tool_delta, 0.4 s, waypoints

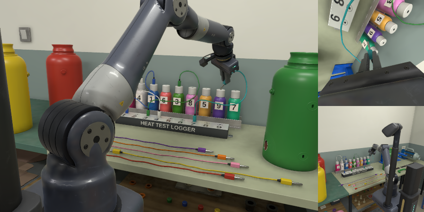R 287 137 1022, 29 78 56, -53 -36 77, 12. Base. Camera 375, 1 25 97, 100 -2 0

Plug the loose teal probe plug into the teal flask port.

R440512547505477458488 B500500500
